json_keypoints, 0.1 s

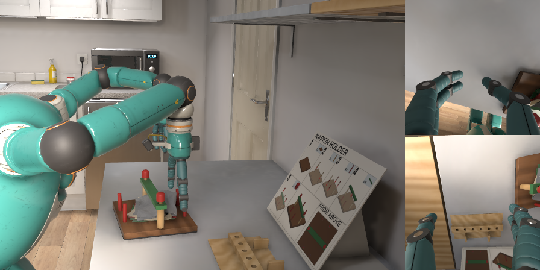R 444 -341 195, 2 0 -100, 1 100 0, 126, tips 0 -75 146, 12 74 147, -12 74 147. L 471 290 144, -1 0 -100, 26 -97 0, 34, tips 0 26 146, 12 -25 147, -12 -25 146. Base. Camera 295 -1336 559, 19 96 -22, 98 -19 3
{"right": {"points": [441.8, -340.7, 315.4, 442.7, -413.8, 195.5, 444.6, -267.7, 195.4], "thumb": [0.0, -75.1, 145.7], "index": [11.5, 73.6, 146.6], "middle": [-11.5, 74.4, 146.8]}, "left": {"points": [472.1, 289.3, 264.3, 478.1, 263.6, 144.2, 464.0, 315.6, 144.4], "thumb": [0.0, 26.0, 145.5], "index": [11.5, -24.9, 146.7], "middle": [-11.5, -25.0, 146.3]}, "base": [0.0, 0.0, 0.000]}

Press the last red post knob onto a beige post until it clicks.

{"right": {"points": [445.9, -355.7, 316.9, 445.5, -429.8, 197.6, 447.4, -283.7, 196.3], "thumb": [0.0, -74.8, 145.6], "index": [11.5, 72.9, 147.2], "middle": [-11.5, 74.0, 147.0]}, "left": {"points": [472.4, 289.5, 264.1, 478.3, 263.7, 144.0, 464.2, 315.9, 144.3], "thumb": [0.0, 26.3, 145.3], "index": [11.5, -24.7, 146.8], "middle": [-11.5, -25.2, 146.2]}}
